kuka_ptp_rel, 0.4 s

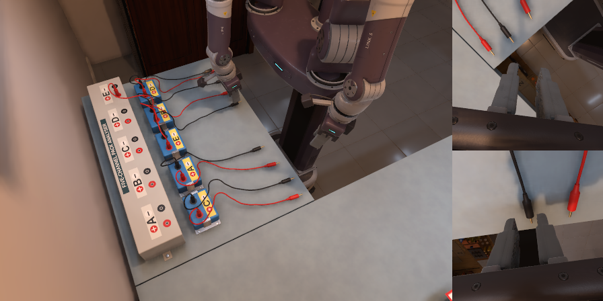R joints -34 41 21 117 -150 -15 1, 253 -22 57, -25 -1 -97, 3 -100 0, 25. L joints 62 -7 33 136 -158 -25 -133, 177 339 198, 11 -14 -98, -77 -64 1, 25. Torso joints 795. Base. Camera 615 655 870, -24 -49 -84, -90 43 0

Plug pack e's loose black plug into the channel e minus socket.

R: PTP_REL {A1 -0.17, A2 0.09, A3 -0.14, A4 -0.03, A5 -0.14, A6 -0.06, A7 0.32}
L: PTP_REL {A1 0.15, A2 0.20, A3 0.02, A4 -0.22, A5 -0.02, A6 -0.07, A7 -0.12}
SET_base({forward 0.0, left -0.3, turn_left -0.01})
